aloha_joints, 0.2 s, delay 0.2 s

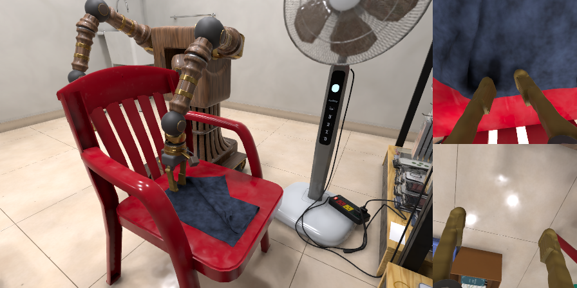R joints 121 1 1 96 -2 -24 2, 475 -239 452, 0 0 -100, 0 100 0, 100. L joints 105 19 9 74 -25 -31 -78, 523 335 383, 2 0 -100, 99 12 2, 27. Torso joints 18. Camera 987 797 826, -75 -50 -42, -56 83 0
[1.830, 0.328, 0.150, 1.287, -0.431, -0.544, -1.361, 0.27, 2.113, 0.010, 0.010, 1.678, -0.033, -0.421, 0.027, 1.00, 0.018]

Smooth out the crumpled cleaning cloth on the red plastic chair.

[2.012, 0.429, 0.074, 1.521, -0.491, -0.537, -1.431, 0.27, 2.113, 0.010, 0.010, 1.678, -0.033, -0.421, 0.027, 1.00, 0.018]
